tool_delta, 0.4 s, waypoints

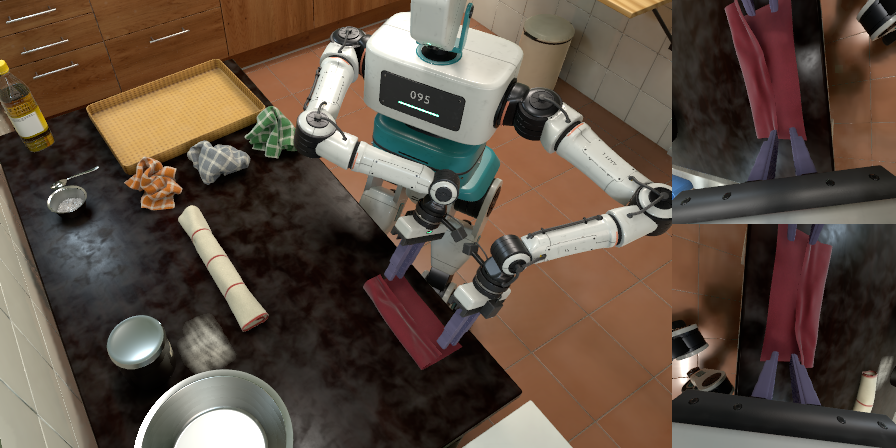R 141 1099 772, -35 91 -21, -78 -41 -48, 22. L 247 1104 598, -35 91 -21, 78 41 48, 22. Base. Camera 1897, 0 77 64, 100 0 0

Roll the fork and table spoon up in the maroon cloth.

R500499494509500500500 L500501491492500500500 B500500500
